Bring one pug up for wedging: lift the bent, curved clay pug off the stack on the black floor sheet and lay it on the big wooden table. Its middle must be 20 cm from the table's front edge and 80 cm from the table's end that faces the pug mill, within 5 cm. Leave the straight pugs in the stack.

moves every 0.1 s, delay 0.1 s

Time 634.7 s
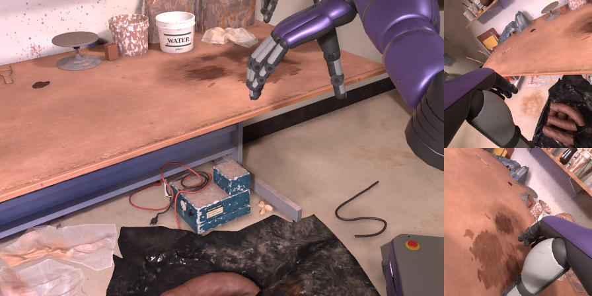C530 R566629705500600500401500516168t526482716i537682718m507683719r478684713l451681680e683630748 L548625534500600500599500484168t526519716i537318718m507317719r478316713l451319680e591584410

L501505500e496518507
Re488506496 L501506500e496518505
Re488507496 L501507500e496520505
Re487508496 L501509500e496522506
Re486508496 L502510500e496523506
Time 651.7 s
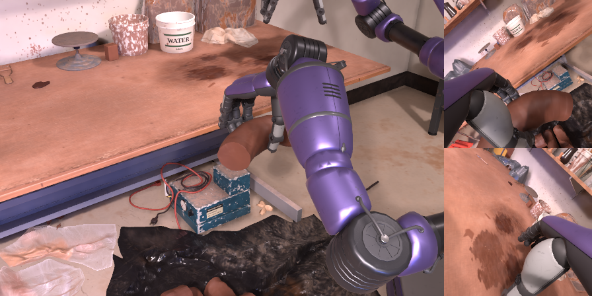C530 R566630705500600500401500516168t526481716i537682718m507683719r478684713l451681680e657644756 L525668561495600508559509420089t528477718i537361720m507362719r478366713l452347692e569653419

L477451535500496502500e488474544
L473459539500496502500e489480547
L471465541501496503500e491485547
L470471543501496503500e494481549
L470474544501496504500e496482550
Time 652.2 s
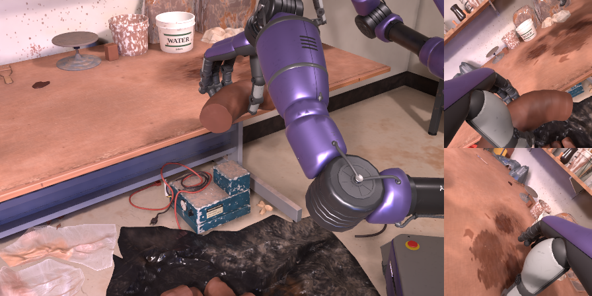C530 R566630706500600500401500516168t526481716i537682718m507683719r478684713l451681680e657644756 L511651581496600507564508423089t528476718i536361720m507362719r478366713l452347692e563638444

L469476545502495505500e497487551
L469482545502495505500e499492551
Re496504497 L468487545502496504500e500500549
L468488544502496504500e504496553
L468491544502496504500
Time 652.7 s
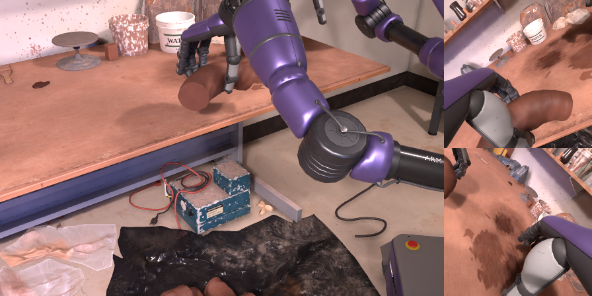C530 R566630706501600500401501516168t526481716i537682718m507683719r478684713l451681680e657644756 L494646606496600506568508427089t528476718i536361720m507362719r478366713l452347692e562630473

L468495545502496505500
L471503543502496506500
L472510540502495506500
L476514532
L482515523502497506500e511492522
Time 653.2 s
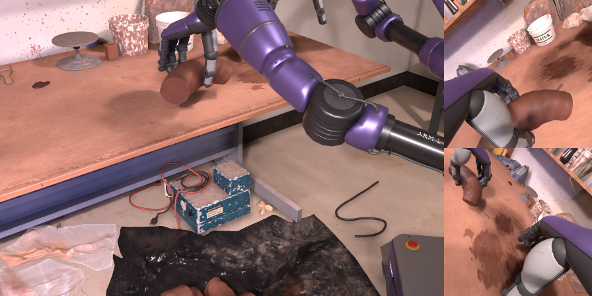C530 R566630706501600500401500516168t526481716i537682718m507683719r478684713l451681680e658644756 L477654630496600506571507430089t528476718i536361720m507362719r478366713l452347692e568626506

L489513512
L492509504
L496504500
L499500498
Re496504498 L501493497501499501500e502495500
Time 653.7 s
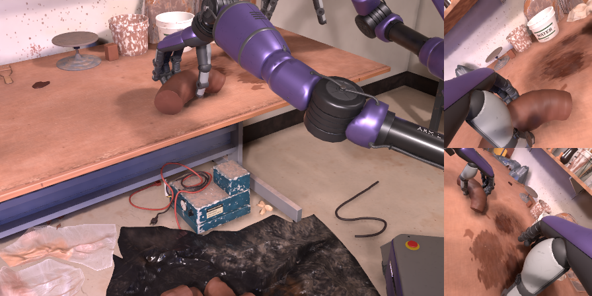C530 R566630706500600500401500516168t526481716i537682718m507683719r478684713l451681680e658644756 L472665636492599507572511431089t527476718i537361720m507362719r478366713l452347692e570626511

Le504491505
Re495504497 Le505491507
Le506491508
hold
hold
L502499498500500500500t501466495
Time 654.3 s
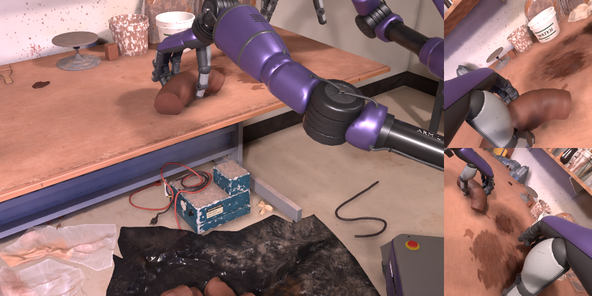C530 R566630706500600500401500516168t526481716i537682718m507683719r478684713l451681680e658644756 L471665636491599508572512432089t528476718i537361720m507362719r478366713l452347692e569627509

L502500498t500479498i500511499m500499500r500496500l500495498e503505509
Lt499503500i500492500m500486500r500482501l499491497
Lt499520500i500479500m500478501r500476501l499488496
Lt499523499i500478499m500480500r500477500
L502499498m500489500
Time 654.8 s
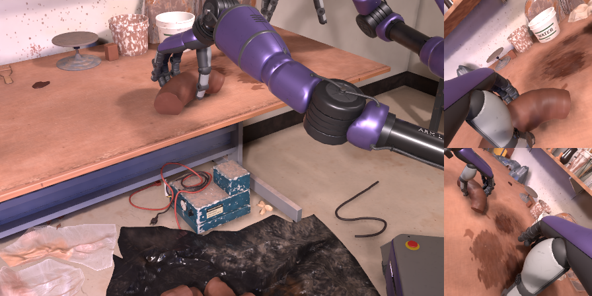C530 R566629706500600500401500516168t526481716i537682718m507683719r478684713l451681680e658644756 L471665636490599508572513432104t527481718i537352720m507349719r478349714l452340690e568627508

L503494500t500506499i500496499e505502515
L503485499e507495517
L504474497e509490517
L506467496e510484515
L509463494e511483511
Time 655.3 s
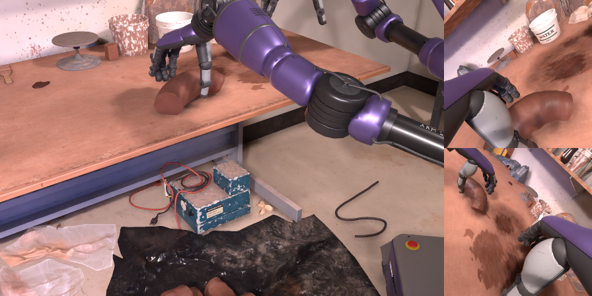C530 R566630706501600500401500516168t526481716i537682718m507683719r478684713l451681680e657644756 L472660635492599508572512432134t526498717i537338719m507338719r478337713l452336688e570622510

L510461491
L514460486
L518460483
L520465483
L518474483
